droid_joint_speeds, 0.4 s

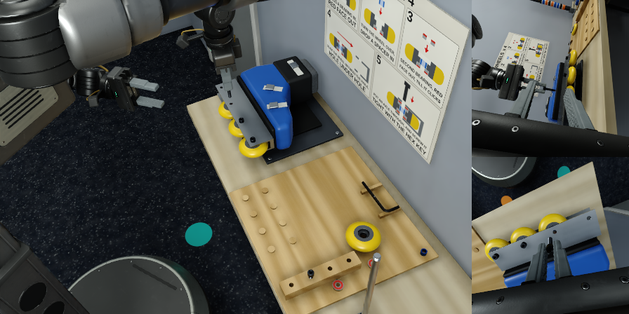R joints 82 24 -108 92 -69 -8 -154, 512 -192 892, 0 0 -100, 75 67 0, 12. L joints 47 25 -117 83 34 24 -37, 409 -39 882, 13 -99 0, 0 0 -100, 46. Torso joints 840. Camera -185 -747 1605, 52 43 -74, 51 -85 -13

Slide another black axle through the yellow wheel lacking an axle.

[0.01, -0.06, -0.01, -0.10, 0.00, 0.05, -0.16, 1.00, 0.00, 0.00, 0.00, -0.01, 0.00, 0.01, 0.00, 0.58, 0.000]
